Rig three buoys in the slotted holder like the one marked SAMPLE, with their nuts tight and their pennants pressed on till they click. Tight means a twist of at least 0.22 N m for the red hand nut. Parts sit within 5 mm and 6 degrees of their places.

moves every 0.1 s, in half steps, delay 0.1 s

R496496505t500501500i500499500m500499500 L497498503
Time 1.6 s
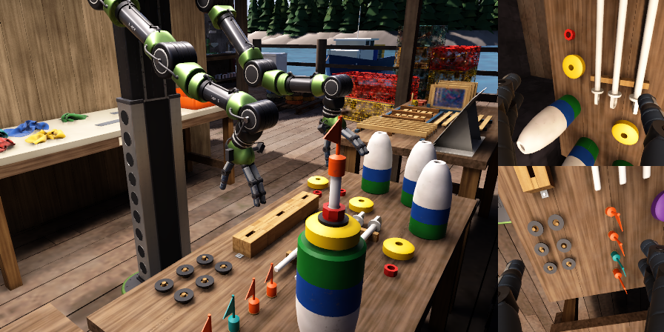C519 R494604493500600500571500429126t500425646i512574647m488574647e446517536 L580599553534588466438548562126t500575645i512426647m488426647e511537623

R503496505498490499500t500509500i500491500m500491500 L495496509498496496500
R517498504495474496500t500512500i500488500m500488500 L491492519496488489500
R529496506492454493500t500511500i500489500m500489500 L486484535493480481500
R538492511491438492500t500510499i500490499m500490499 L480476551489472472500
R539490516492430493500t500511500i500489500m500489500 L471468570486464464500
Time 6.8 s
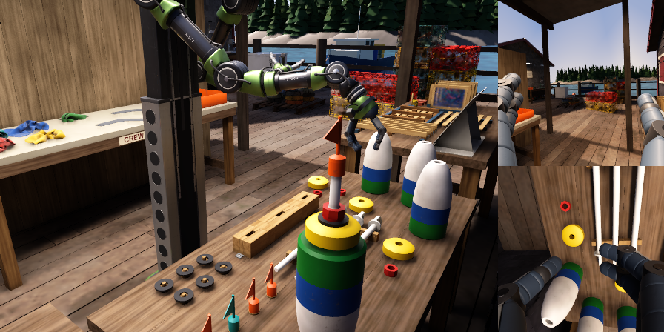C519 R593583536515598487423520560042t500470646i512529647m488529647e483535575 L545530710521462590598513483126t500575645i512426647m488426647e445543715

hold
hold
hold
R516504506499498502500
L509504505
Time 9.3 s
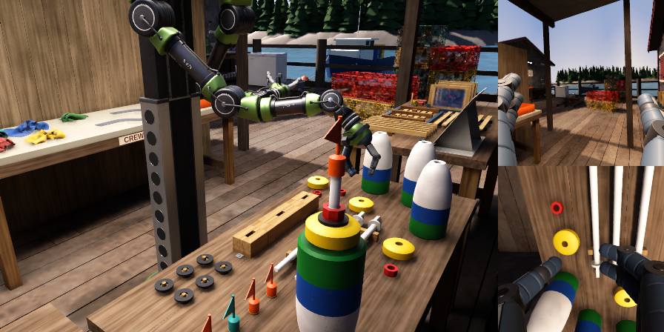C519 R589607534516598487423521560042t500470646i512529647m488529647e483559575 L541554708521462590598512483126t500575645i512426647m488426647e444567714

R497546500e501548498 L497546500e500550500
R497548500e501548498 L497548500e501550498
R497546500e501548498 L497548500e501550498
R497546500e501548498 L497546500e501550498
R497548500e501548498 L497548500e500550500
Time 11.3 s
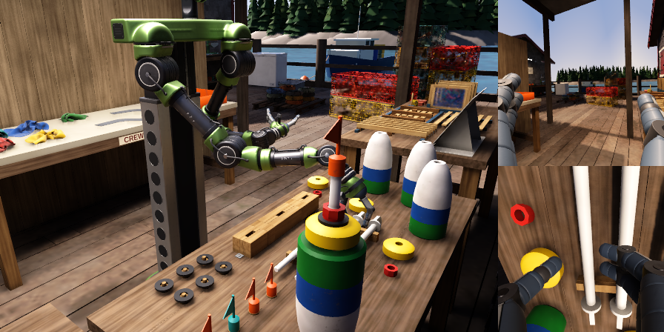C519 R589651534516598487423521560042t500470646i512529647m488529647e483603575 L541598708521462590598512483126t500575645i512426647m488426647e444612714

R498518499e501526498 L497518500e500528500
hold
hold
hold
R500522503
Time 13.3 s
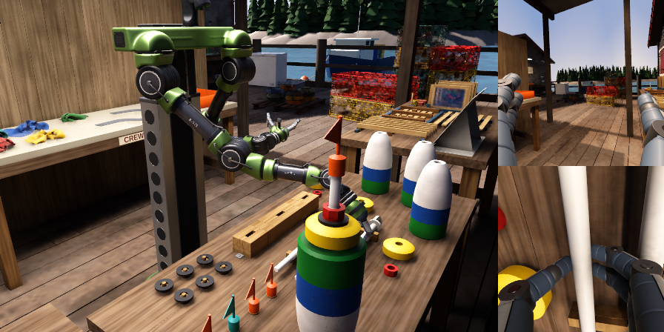C519 R592670534516598487422521559015t500485644i512516646m488516646e487603574 L541601708521462590598512483126t500575645i512426647m488426647e444615714

R496466502
R496436502501502498500t500525487
R496416502504502490500
R493412502506502478500
R487408502511500462500
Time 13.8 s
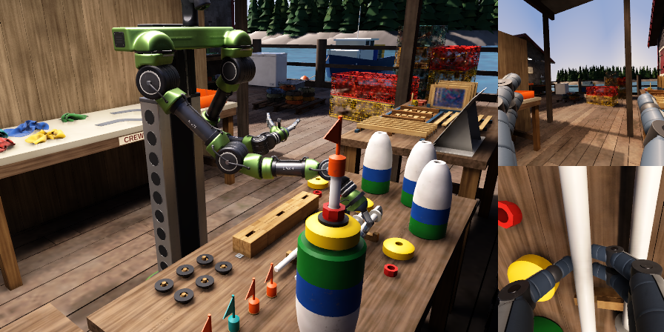C519 R591657534522597489424524561015t500485644i512517646m488516646e482607575 L541601708521462590598512483126t500575645i512426647m488426647e444615714

R481396507516500448500
R472380511520500438500
R465366512523500430500
R460362513526498424500
R457366513527498423500
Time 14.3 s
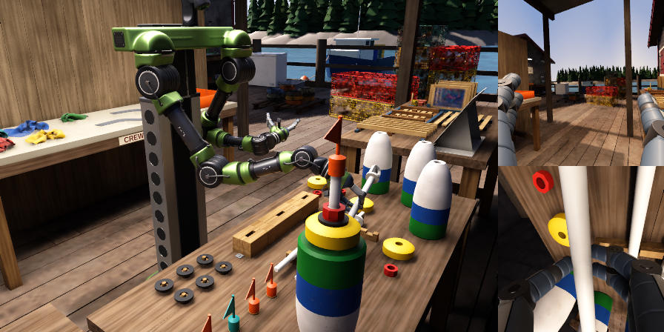C519 R586630537564576503442547566014t500485644i512517646m488516646e463621576 L541601708521462590598512483126t500575645i512426647m488426647e444615714

R454376516531498424500
R453390515534498427500
R451410513539498428500
R451430511542500430500
R448450508546500431500
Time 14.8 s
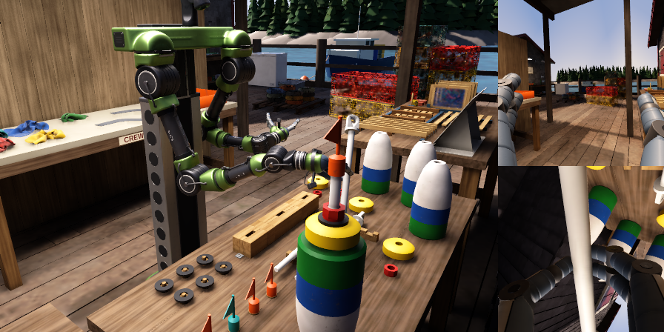C519 R577606540595526518471552580014t500485644i512517646m488516646e446629580 L541601708521462590598512483126t500575645i512426647m488426647e444615714

R445466505549498434500
R441478504549498434500
R438484502548496436500
R438488502548494436500
R436490500549492437500
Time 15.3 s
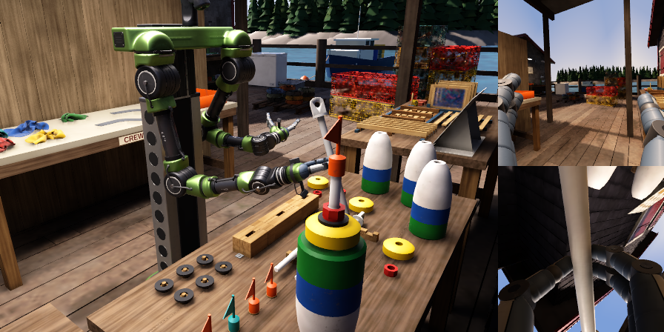C519 R564599541593469519490527596014t500485644i512516646m488516646e434632586 L541601708521462590598512483126t500575645i512426647m488426647e444616714

R436492498551492435500
R435494496551490435500t500524488i500476489m500476489
R436494498549490437500
R436496498549490437500
R436496498548490436500
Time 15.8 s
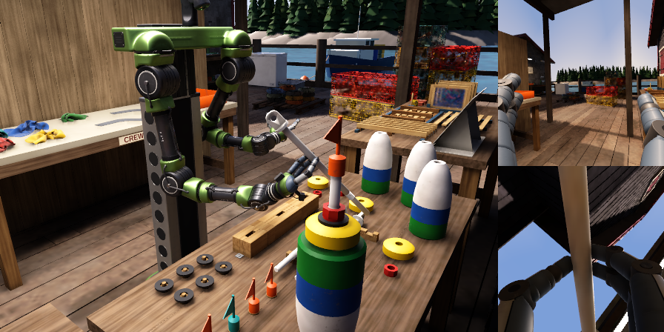C519 R549597539565424503487493599014t500485644i512516646m488516646e431633588 L541601708521462590598512483126t500575645i512426647m488426647e444616714

R436498498548490436500
R436498498546490434500
R437500496546490434500
R439502497545490433500
R440502499545490433500
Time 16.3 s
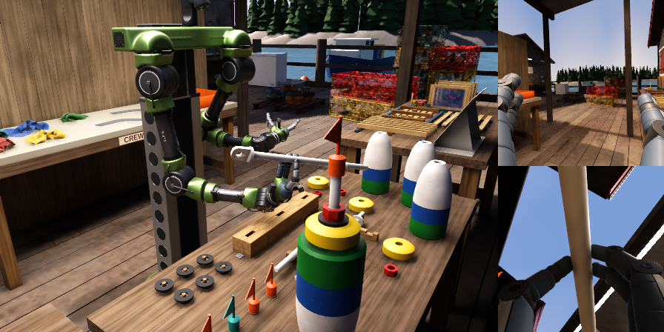C519 R533597538521406473469468589014t500485644i512516646m488516646e433632589 L541601708521462590598512483126t500575645i512426647m488426647e444616714

R440504499543490432500
R440506499543492432500
R442508497543494432500
R443508498542494430500
R443508498542494430500
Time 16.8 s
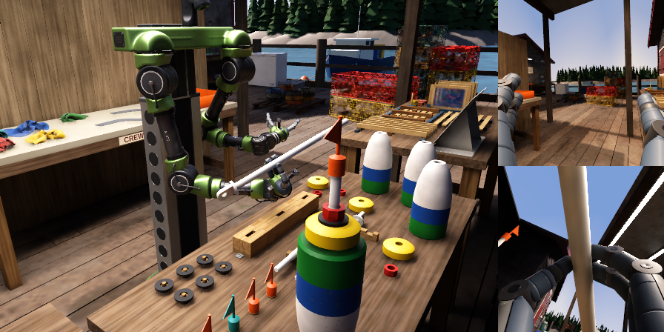C519 R519599536476422442444463574014t500485644i512516646m488516646e437632591 L541601708521462590598512483126t500575645i512426647m488426647e444616714

R443510498540496429500
R443512498540496429500
R444512497540498429500
R444512497540498429500
R444512497539498431500
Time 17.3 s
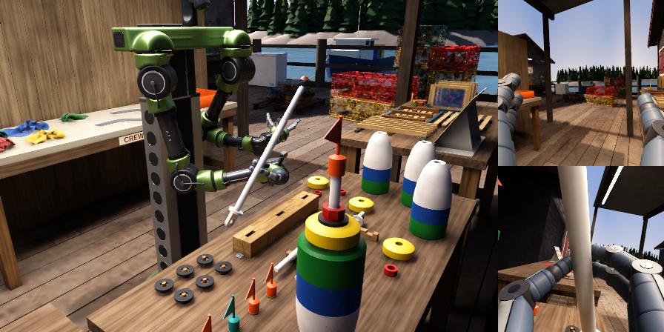C519 R506603535446467423425478562014t500485644i512516646m488516646e438632592 L541601708521462590598512483126t500575645i512426647m488426647e444616714

R448512500536498434500
R452510498535500438500
R462508499529500448500t500523489i500476488
R469506499523500459500
R482504500512500476500
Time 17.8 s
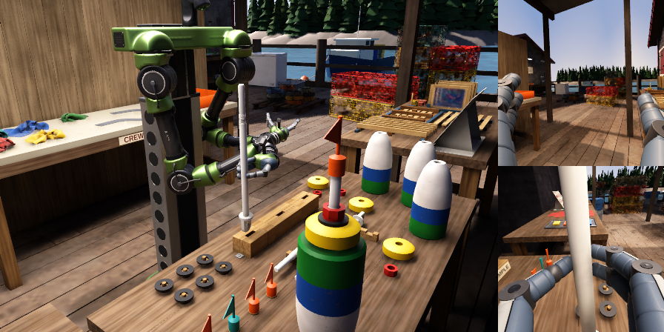C519 R496607535442514419419498558014t500485644i512516646m488516646e434632592 L541601708521462590598512483126t500575645i512426647m488426647e444616714

R490500499
hold
hold
hold
hold
